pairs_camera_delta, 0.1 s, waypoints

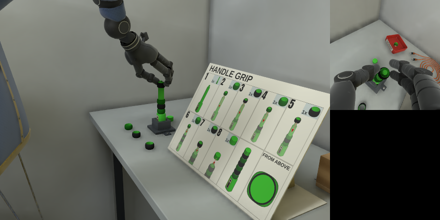R -15 -108 1077, 47 52 71, 85 -5 -52, 21, tips 0 -23 176, 15 19 178, -15 23 178. Camera 431, 0 -95 -32

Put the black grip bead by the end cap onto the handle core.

position x=+0 y=+36 z=+11 rotation rx=-0.1 ry=+0.0 rz=+0.0 grip=-14 thumb thumb_x=+0 thumb_y=+3 thumb_z=-1 index index_x=+0 index_y=+0 index_z=+0 middle middle_x=+0 middle_y=-4 middle_z=-1
